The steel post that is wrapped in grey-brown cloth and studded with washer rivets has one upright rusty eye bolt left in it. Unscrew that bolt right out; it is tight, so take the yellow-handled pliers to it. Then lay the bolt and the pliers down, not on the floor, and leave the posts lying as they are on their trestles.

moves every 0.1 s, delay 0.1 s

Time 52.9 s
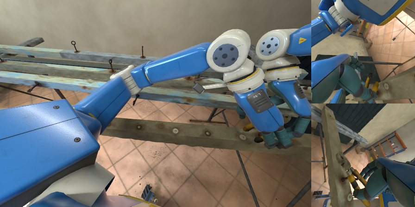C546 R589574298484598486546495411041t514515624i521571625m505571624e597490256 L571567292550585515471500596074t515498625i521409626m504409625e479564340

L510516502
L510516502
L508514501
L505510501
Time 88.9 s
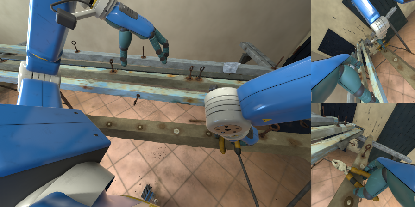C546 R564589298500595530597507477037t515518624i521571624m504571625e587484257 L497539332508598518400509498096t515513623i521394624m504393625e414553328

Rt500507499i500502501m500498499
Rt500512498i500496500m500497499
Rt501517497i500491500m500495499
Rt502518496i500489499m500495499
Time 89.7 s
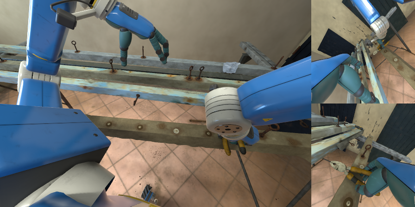C546 R565589298501595530597507477025t515528624i521572624m504565624e587484257 L497539332508598518400509498096t515513623i521394624m504393625e414553328

Rt501502500
Rt501501500i500499501
Rt500501500
Rt500501500
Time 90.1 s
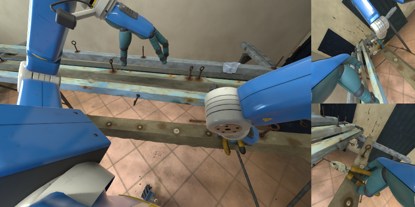C546 R565589298501595530597507476027t515527624i521572625m504566625e587484257 L497539332508598518400509498096t515513623i521394624m504393625e414553328

hold
hold
hold
hold
Rt500501500
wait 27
R500501499500500500500t500496501i500505501m500506502
Rt500481502i500515502m500520503
Rt500467499i500528500m500536501
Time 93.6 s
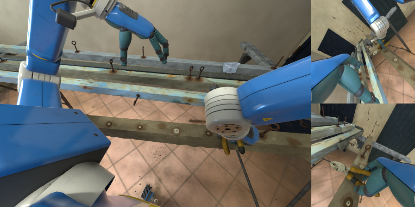C546 R565589298501595530597507476029t515525625i521572625m504566625e586484257 L497539332508598518400509498096t515513623i521394624m504393625e414553328

R501501499499500500500t501471498i500531499m500530500
R503502499t501479497i499531496m500520498
Rt500489498i499522494m500509498
Ri499518493
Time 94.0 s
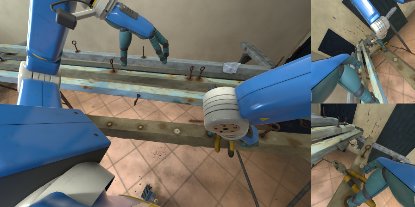C546 R564588298502596529597505477092t515493624i521597627m504601627e586484257 L497539332509598518400509498096t515513623i521394624m504393625e415553328

Ri500519492m500503499
R505500498500500500500i501518492
Ri502518492
hold
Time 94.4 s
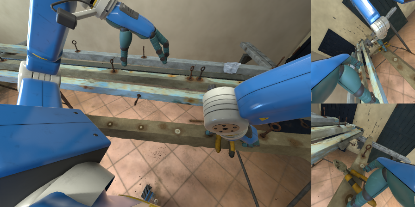C546 R564589298502596529597505477096t515488623i519602625m504606625e587484257 L497539332509598518400509498096t515513623i521394624m504393625e416553328

R504499498500500500500i501501499
Ri500493503
R498498499i500492503
R497498499500500499500
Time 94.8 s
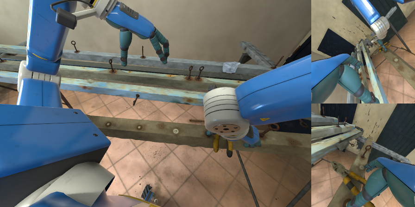C546 R565589298502596529597505477096t515487623i521610623m504607625e585484257 L497539332508598518400509498096t515513623i521394624m504393625e413553328

Ri500498501
hold
R501499500499500500500i501502499
R502499499
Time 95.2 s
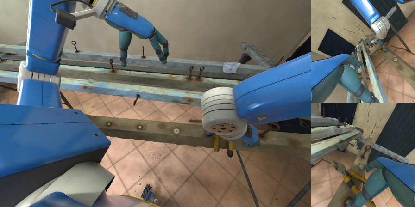C546 R564588298503596529597504477096t515487623i521604625m504607625e585484258 L497539332508598518400509498096t515513623i521394624m504393625e414553328

Ri501502499
hold
R500499499500500499500i501505498
hold
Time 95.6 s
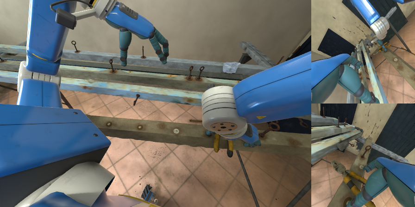C546 R565588298503596528597503477096t515487623i521602625m504607625e585484258 L497539332508598518400509498096t515513623i521394624m504393625e414553328

Ri501506498
hold
Ri500506498
Ri500501500
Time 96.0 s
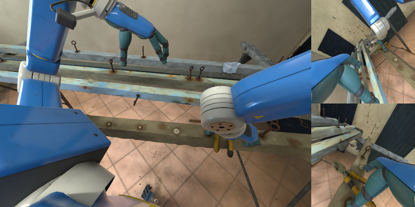C546 R565588298504596527597502477096t515487623i522606624m504607625e584484258 L497539332508598518400509498096t515513623i521394624m504393625e414553328

Ri499498500
Ri499497501
hold
hold
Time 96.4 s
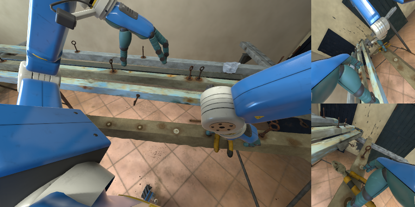C546 R564588298504596528597502477096t515487623i521606624m504607625e584484258 L497539332508598518400509498096t515513623i521394624m504393625e414553328

hold
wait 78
R500492498
R500484498
R501470498e503486480
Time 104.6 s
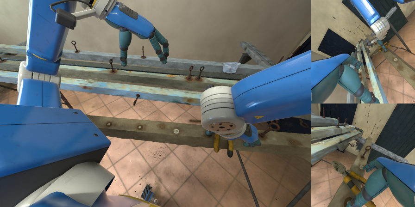C546 R564588298504596527597502477096t515487623i521606624m504607625e585484258 L497539332508598518400509498096t515513623i521394624m504393625e414553328

R501460498e505483473
R503453498499502499500e506484470
R508454498497504498500e505488475
R520462500493510495500
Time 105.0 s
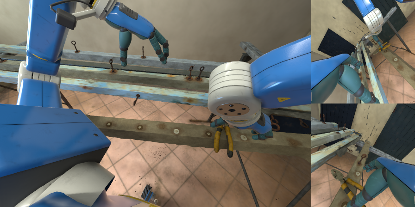C546 R565574298505596527597502476096t515487623i521606624m504607625e587478248 L497539332508598518400509498096t515513623i521394624m504393625e414553328

R531473502489515492500
R538486503486519489500
R542494504485521488500
R542499503485522488500
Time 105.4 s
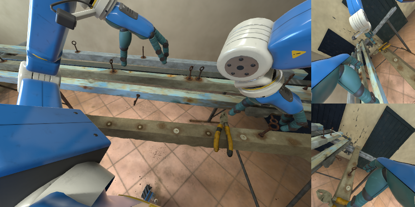C546 R576562298518598512591489459096t515487623i521606624m504607625e587477246 L497539332508598518400509498096t515513623i521394624m504393625e414554328

R540499502486520489500
R526499500491512493500
R512499498496505496500
hold
